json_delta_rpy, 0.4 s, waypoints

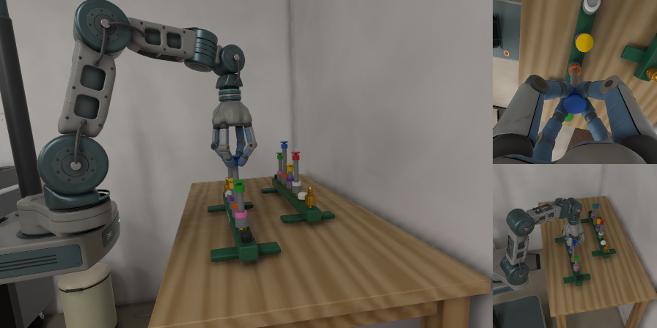R 508 -4 1043, 1 0 -100, 81 -59 0, 17, tips 0 -17 156, 17 0 157, 0 19 156, -19 0 156. Base. Camera 369 -731 1150, 23 96 -16, 97 -24 -6

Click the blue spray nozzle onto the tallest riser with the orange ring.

{"arm": {"position": {"x": 0.1, "y": 0.9, "z": -1.3}, "rotation": {"roll": 0.0, "pitch": 0.5, "yaw": 0.2}, "grip": 0.19, "thumb": {"thumb_x": 0.0, "thumb_y": -9.1, "thumb_z": 0.9}, "index": {"index_x": 10.1, "index_y": 0.0, "index_z": 0.4}, "middle": {"middle_x": 0.0, "middle_y": 9.3, "middle_z": 0.4}, "ring": {"ring_x": -8.9, "ring_y": 0.0, "ring_z": 0.4}}}
